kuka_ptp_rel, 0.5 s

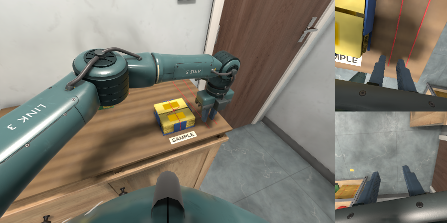R joints 111 101 -80 130 -72 115 -87, 250 -405 1045, 1 0 -100, 87 50 1, 44. L joints 94 -17 -102 52 -80 82 89, 467 -151 897, 0 1 -100, 35 -94 0, 22. Torso joints 354. Base. Head 0 45. Camera 111 0 1284, 71 0 -71, 0 -100 0

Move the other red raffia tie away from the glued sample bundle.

R: PTP_REL {A1 -0.08, A2 -0.11, A3 -0.10, A4 -0.17, A5 -0.11, A6 -0.07, A7 -0.08}
L: PTP_REL {A1 -2.86, A2 -0.53, A3 -1.74, A4 -1.32, A5 -1.28, A6 -2.13, A7 -0.57}
L: GRIP(0.0)
